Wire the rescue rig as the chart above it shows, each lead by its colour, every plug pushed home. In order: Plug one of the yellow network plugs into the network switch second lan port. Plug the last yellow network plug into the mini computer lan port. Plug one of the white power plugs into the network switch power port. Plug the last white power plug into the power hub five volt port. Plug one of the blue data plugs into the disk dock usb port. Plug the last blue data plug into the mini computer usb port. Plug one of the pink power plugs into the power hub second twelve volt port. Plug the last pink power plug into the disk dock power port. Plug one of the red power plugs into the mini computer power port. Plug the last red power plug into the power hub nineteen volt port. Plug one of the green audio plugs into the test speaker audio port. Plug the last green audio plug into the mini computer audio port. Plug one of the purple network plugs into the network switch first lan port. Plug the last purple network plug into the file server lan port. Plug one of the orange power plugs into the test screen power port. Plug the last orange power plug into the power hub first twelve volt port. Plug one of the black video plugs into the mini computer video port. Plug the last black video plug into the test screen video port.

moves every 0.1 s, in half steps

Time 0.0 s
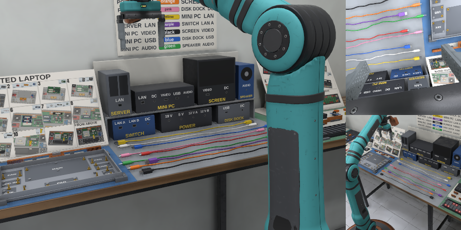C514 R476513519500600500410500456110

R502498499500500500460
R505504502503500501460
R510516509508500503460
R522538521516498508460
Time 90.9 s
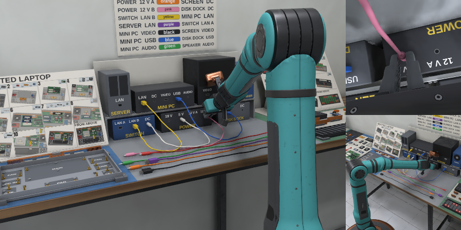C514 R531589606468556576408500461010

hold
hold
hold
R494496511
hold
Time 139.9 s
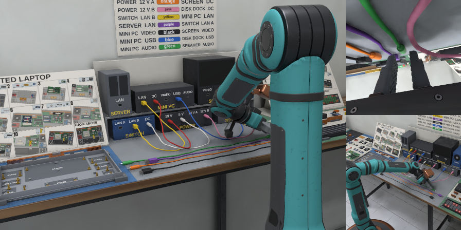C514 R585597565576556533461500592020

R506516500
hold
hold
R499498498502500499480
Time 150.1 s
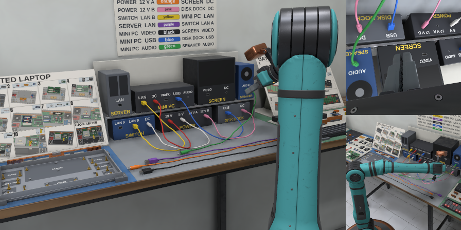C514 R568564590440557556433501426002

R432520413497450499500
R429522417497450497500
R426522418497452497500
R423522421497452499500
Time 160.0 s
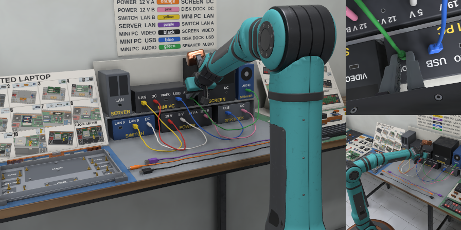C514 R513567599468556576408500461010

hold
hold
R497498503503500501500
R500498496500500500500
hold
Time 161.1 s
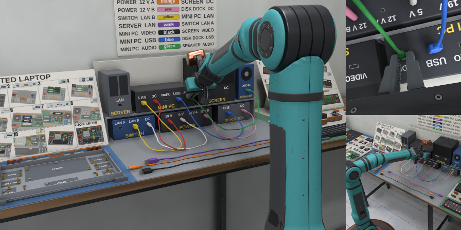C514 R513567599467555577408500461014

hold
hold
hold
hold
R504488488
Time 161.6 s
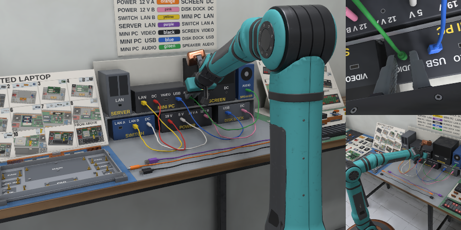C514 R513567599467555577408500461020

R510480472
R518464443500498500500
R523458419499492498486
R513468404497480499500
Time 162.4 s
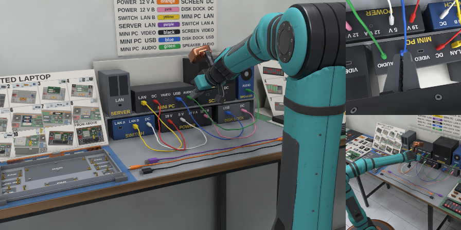C514 R515563573449557564422501437002

R476524419497454499500
R472524421497454499500
R468524420497454499500
R464524422497454499500
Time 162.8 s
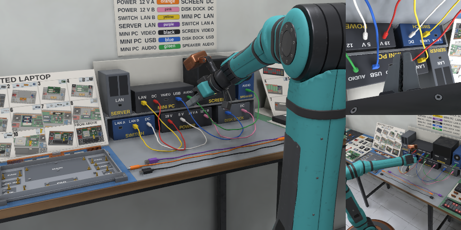C514 R510567559434558548442501419002

R462524423497454497500
R459526426497454497500
R455526427497454497500
R453526426497452499500
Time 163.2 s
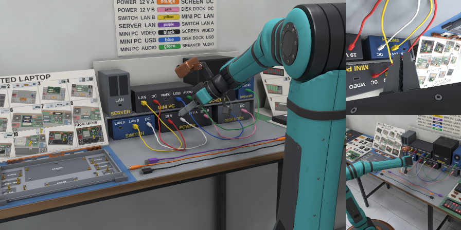C514 R502572545425560527466501406002

R453526426499452498500
R453526426499452498500
R453526426498454496500
R453526426497454497500
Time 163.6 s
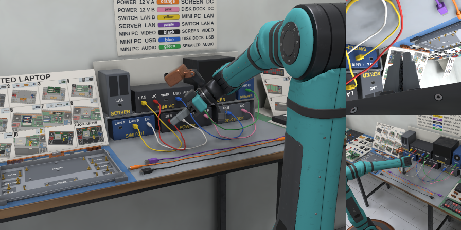C514 R494577532421561505494501400002

R453526426498454496500
R453526426499454498500
R453528428499454498500
R458542435499458498500
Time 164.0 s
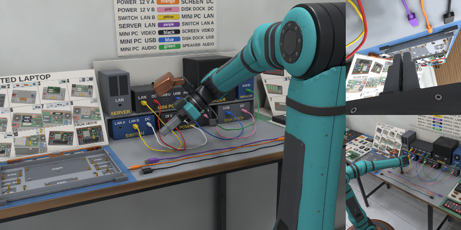C514 R486582520424562483522501402002

R467556445498462496500
R479560463499474498500
R491548482499486498521
R498528494
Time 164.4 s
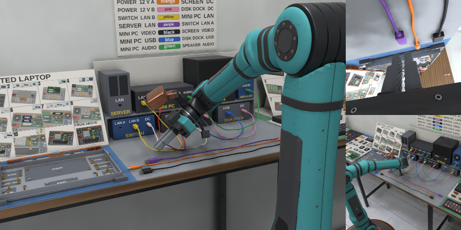C514 R482592514428563472536500407017

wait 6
R502498499
hold
R502500499
hold
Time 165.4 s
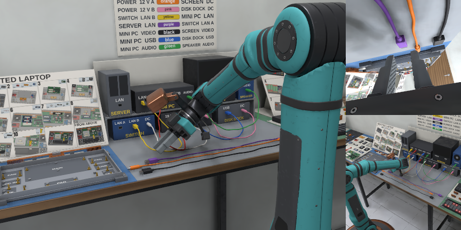C514 R483593514428563472536500407023

hold
hold
R497502499498498505500
R496510500497496510500
R491520499495496513500
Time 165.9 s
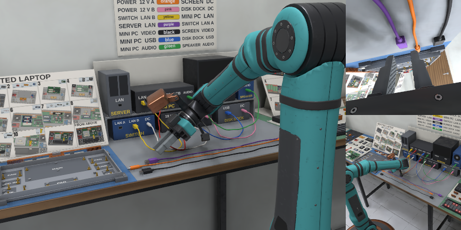C514 R482593514427561471537500407023

R490528497495496513500
R489528494
R491526493498498505500
R493516494
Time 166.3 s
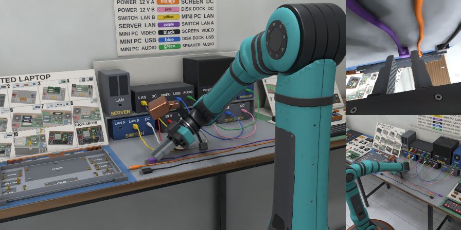C514 R480598514424556468539500408023

hold
hold
R501498497500500500477
hold
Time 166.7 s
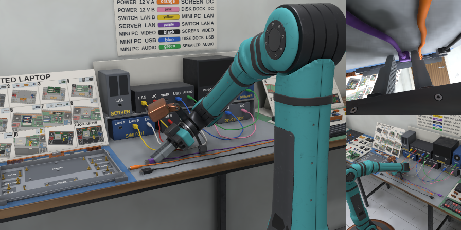C514 R480600513424556468539500408018

hold
R500498500
hold
hold
hold
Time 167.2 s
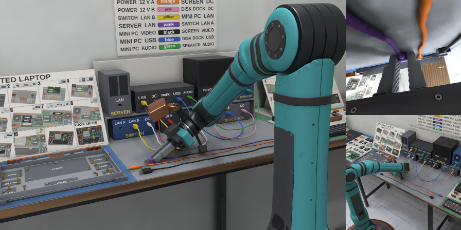C514 R480600513424556468539500408014

R499484498500504500500
R499468498500510500500
R498440501502520499500
R498422505502530499500
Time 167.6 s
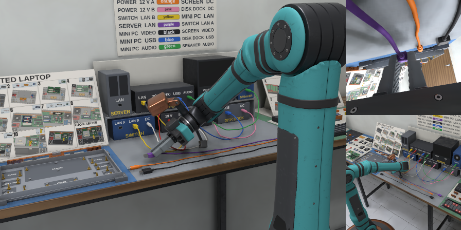C514 R480593514422556473532500405014

R490422513503538501500
R485438521501542502500
R479458528501544502500
R479468532500546500500
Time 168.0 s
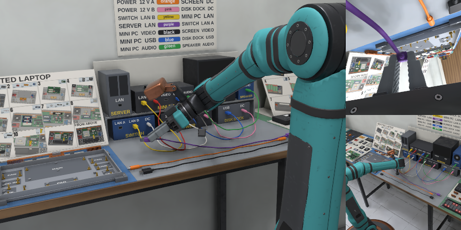C514 R477583518417556494507500400014

R479472532500546500500
R479474532502546499500
R477474533503546501500
R477474533503546501500
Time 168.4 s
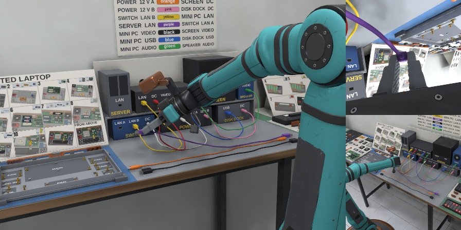C514 R473578524419556517479500402014

R477474533502546499500
R479474532502546499500
R479472532502546499500
R479474532500544500500
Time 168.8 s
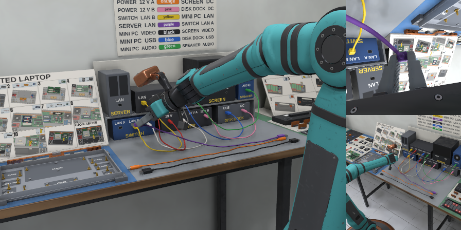C514 R469574530427556539452500412014

R479474532500544500500
R479474532502544499500
R480474530503542501500
R483476526503536501500
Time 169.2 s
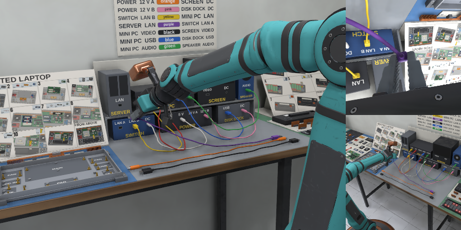C514 R465570536440556557431500427014

R484478524501532502500
R485478521500532500500
R485480521500532500500
R486482523502532499500
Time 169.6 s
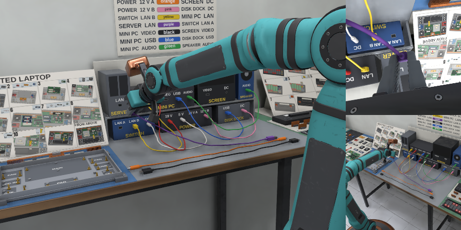C514 R462567540452556567419500442014

R484488530502532499500
R480496536502534499500
R477522548501530502500
R474552558501520502500
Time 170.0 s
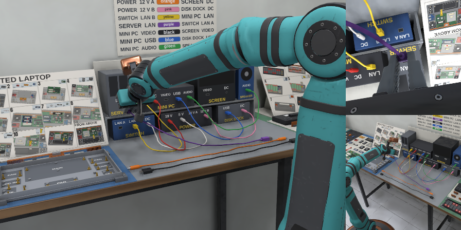C514 R458568547466556575409500458014

R474580564501510502500
R476590564
R477582561
R477570561
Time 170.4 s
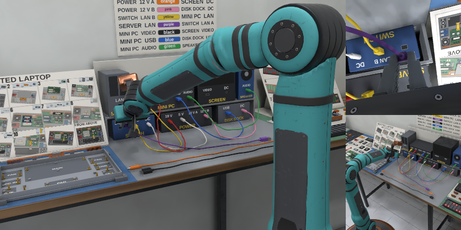C514 R453584559467556576408500461014

R479550554
R483534544
R491514525
hold
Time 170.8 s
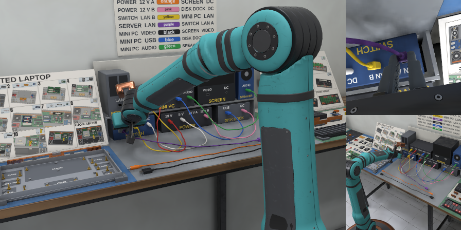C514 R449590566467556576408500461014

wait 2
R502498499
hold
R502498499502500499500
R501496497504500500500
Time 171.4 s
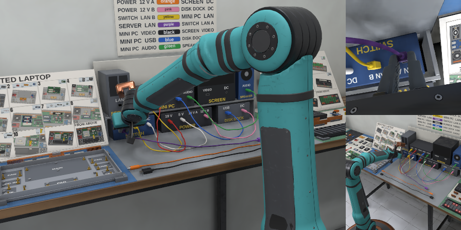C514 R450590567467555577408500461014

R501494497505500502500
R501494497506500504500
R501494502
R500496504503500501500
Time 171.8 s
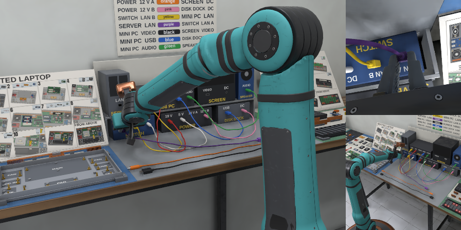C514 R450589566467553578408500461014

R497496510
R496498512
R496498512
R496498510
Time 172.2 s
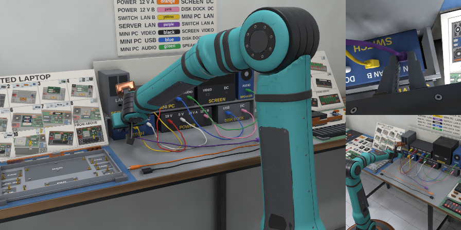C514 R449589569467552578408500461014

hold
R500496504
hold
hold
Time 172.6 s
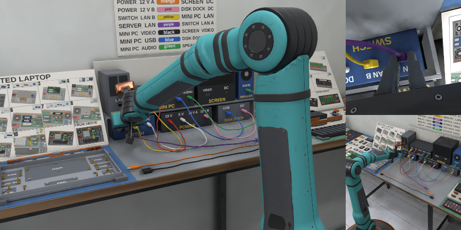C514 R448589569467553578408500461014

hold
hold
R499496507
R495496513
R492496518503500501500
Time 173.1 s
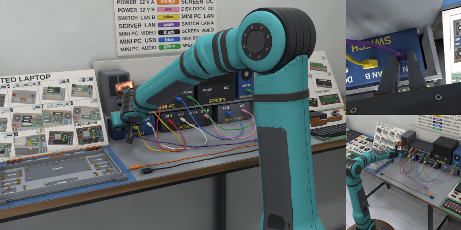C514 R448589570467553578408500461014

R492496518505500502500
R494496517
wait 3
R495496513
R495496515
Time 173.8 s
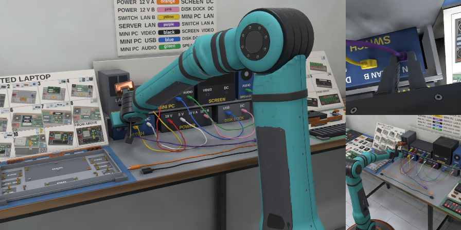C514 R448589571467552579408500461014

hold
hold
R499496507503500501500
R500496500500500500500
R501496497
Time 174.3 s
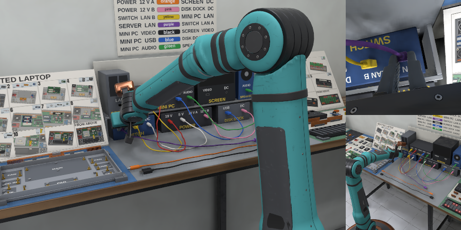C514 R448589571467552579408500461014

hold
hold
hold
R502498499501500502510
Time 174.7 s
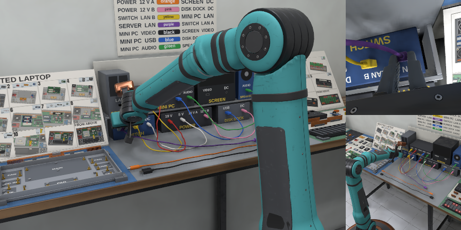C514 R448589571467552579408500461016

R501498497500500500509
hold
R501496497
R502496499
hold
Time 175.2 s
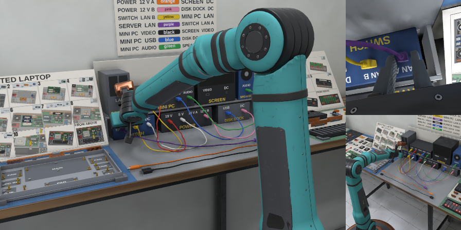C514 R448589571467553578408500461023

hold
hold
hold
R504496498
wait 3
R504488490
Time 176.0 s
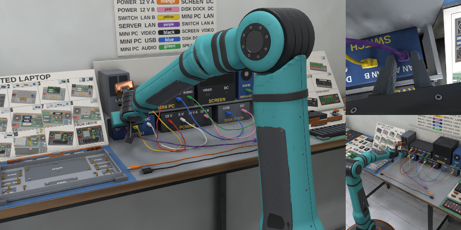C514 R448589571467553579408501461023

R511474478
R519448456
R526428437
R532410424
